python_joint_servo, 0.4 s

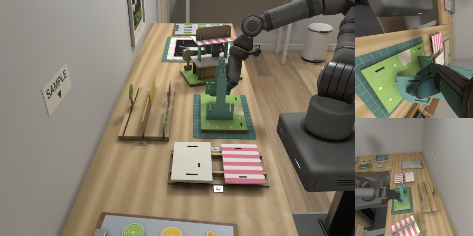R joints 126 48 99 130 -26 47 -114, 361 -158 890, 48 -31 -82, 5 94 -33, 0, tips 13 33 104, 18 45 105, 3 45 105. Torso joints 468. Base. Camera 516 774 1385, 0 -84 -55, -100 1 -1
arm.servo_j([2.192, 0.844, 1.735, 2.263, -0.457, 0.824, -1.989])
arm.gripper.move(0.000)
arm.move_thumb(0.013, 0.033, 0.104)
arm.move_index(0.018, 0.045, 0.105)
arm.move_middle(0.003, 0.045, 0.105)
torso.move(0.468)
base.move(0.000, 0.000, 0.000)

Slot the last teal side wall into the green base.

arm.servo_j([2.183, 0.846, 1.713, 2.271, -0.468, 0.814, -1.997])
arm.move_thumb(0.014, 0.043, 0.100)
arm.move_index(0.017, 0.039, 0.103)
arm.move_middle(0.004, 0.041, 0.102)
